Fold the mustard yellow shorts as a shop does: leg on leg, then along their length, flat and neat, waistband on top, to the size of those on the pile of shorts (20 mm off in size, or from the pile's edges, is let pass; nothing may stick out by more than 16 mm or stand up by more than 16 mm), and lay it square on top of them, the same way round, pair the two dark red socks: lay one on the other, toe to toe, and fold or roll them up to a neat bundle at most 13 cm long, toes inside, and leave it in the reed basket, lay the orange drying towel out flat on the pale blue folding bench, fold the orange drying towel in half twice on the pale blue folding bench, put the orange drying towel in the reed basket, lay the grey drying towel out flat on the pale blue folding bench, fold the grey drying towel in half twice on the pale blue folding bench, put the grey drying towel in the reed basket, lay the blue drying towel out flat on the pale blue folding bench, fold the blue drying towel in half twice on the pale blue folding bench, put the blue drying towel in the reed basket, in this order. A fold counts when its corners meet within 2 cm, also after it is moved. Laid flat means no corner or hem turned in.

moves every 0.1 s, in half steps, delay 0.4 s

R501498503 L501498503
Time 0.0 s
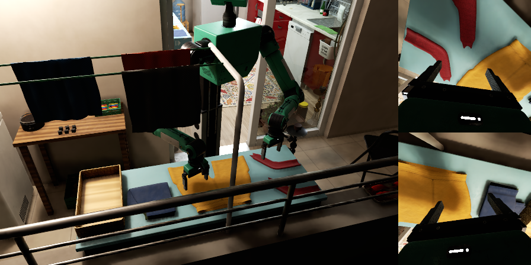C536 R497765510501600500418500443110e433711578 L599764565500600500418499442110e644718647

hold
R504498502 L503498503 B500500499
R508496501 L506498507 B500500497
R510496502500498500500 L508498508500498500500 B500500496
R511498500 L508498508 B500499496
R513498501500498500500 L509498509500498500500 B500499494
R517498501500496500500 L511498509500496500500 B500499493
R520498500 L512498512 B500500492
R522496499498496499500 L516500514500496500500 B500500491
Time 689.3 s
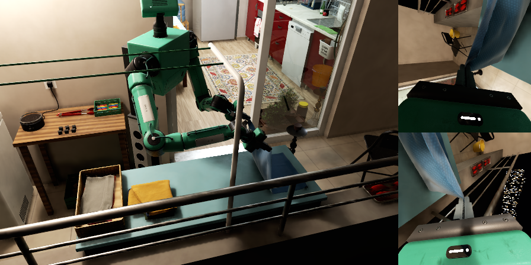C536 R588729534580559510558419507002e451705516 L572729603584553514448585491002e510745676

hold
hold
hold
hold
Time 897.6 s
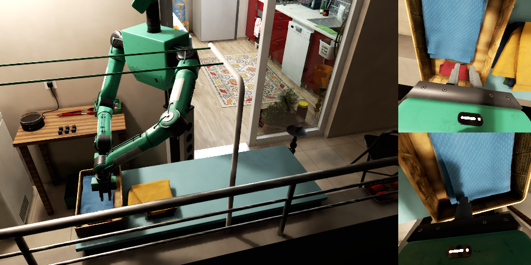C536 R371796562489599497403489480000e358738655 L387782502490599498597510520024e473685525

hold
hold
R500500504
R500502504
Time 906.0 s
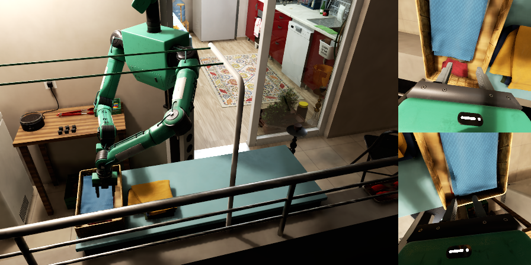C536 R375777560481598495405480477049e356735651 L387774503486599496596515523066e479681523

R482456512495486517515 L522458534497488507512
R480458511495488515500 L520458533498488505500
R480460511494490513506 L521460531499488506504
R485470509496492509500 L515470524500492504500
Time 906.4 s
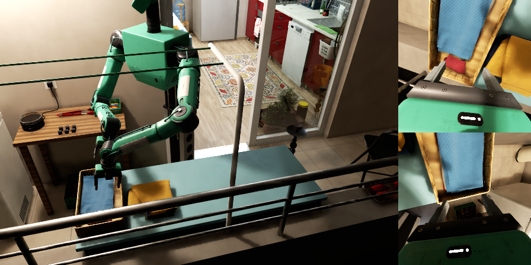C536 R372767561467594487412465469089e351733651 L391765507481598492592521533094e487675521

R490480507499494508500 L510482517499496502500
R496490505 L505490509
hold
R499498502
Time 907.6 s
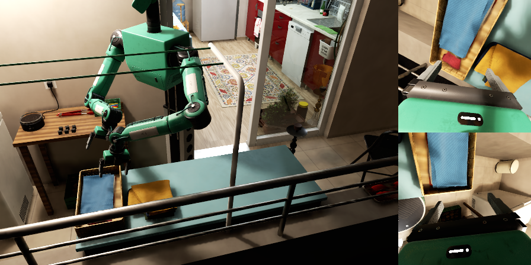C536 R367755563455587478423450461110e343730653 L397754516476596488586527543110e499671521

hold
hold
hold
hold
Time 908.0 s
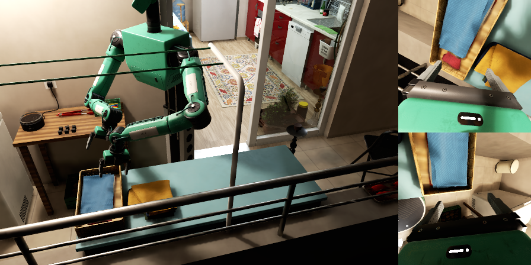C536 R367755563455587478423450461110e343730653 L397754516476596488586527543110e499671521

done
